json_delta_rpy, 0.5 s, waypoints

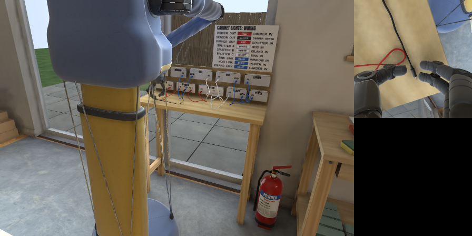R 544 106 877, 5 9 -99, -84 55 0, 26, tips 0 -25 158, 15 24 160, -15 24 160. Camera -963 -661 1377, 86 34 -37, 38 -93 1

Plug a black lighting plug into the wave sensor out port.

{"arm": {"position": {"x": 6.9, "y": 17.9, "z": -26.7}, "rotation": {"roll": 0.4, "pitch": 0.5, "yaw": 1.7}, "thumb": {"thumb_x": 0.0, "thumb_y": 0.1, "thumb_z": 0.0}, "index": {"index_x": 0.0, "index_y": 0.4, "index_z": -0.1}, "middle": {"middle_x": 0.0, "middle_y": 0.3, "middle_z": -0.1}}}
